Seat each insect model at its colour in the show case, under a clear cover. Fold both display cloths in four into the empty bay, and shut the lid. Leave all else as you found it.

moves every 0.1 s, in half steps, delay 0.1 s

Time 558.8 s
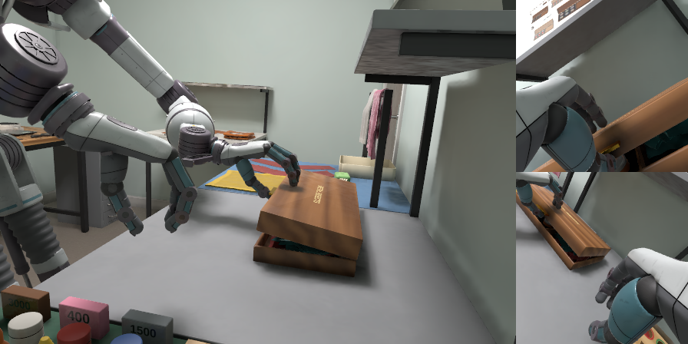C513 R467547375517598504595483526030t522533653i530583654m505583654e361442295 L519555462568572485430570516045t521475653i530409654m506409654e428511582

L497516501499500497500t501498500
L497516501499500497500
L498516499499500497500e498504496
L498516499498500496500e499504494
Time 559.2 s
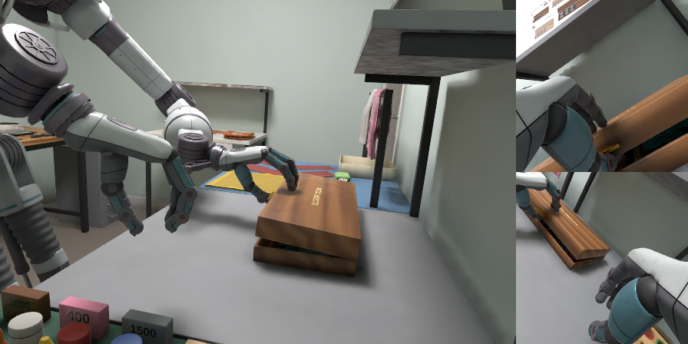C513 R467547375517598504595483526030t522533653i530583654m505583654e361442295 L518558462569570484432571516045t521474653i530409654m506409654e426513582

L500514500
L499516502499500497500
L500516500
L500516500499500497500
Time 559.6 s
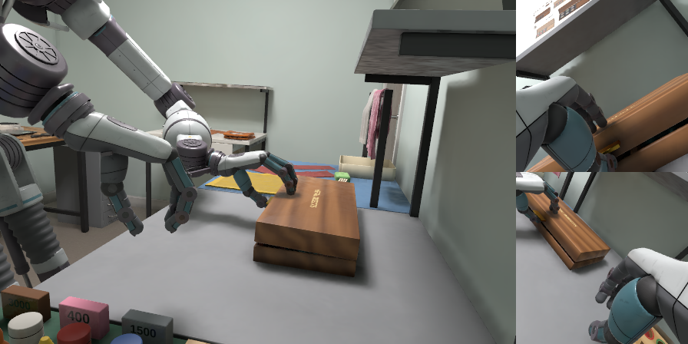C513 R467547375517598504595483526030t522533653i530583654m505583654e361442295 L518561462571569484433573515046t522475653i530409654m506409654e426513581

L501512498
L501508498
L503506499i500500501m499502500
hold
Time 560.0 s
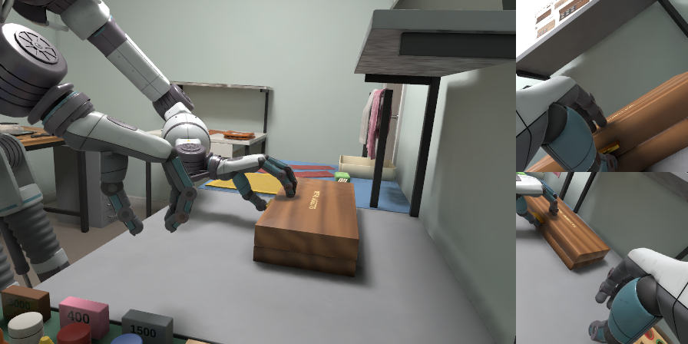C513 R467547375517598504595483526030t522533653i530583654m505583654e361442295 L517563462572567484434574515047t521475653i530409654m506407654e425515580

hold
Rt499496500i500504500m500504500 L499504502t500502500i500497500m500498500
Rt499493500i500507500m500507500 L493502503t500506500i500492500m500494500
Rt500490500i500510500m500510500 L487496506t500511500i500488500m500490500
Rt500490500i500511500m500510500 L479492506t500513500i500488499m501488500
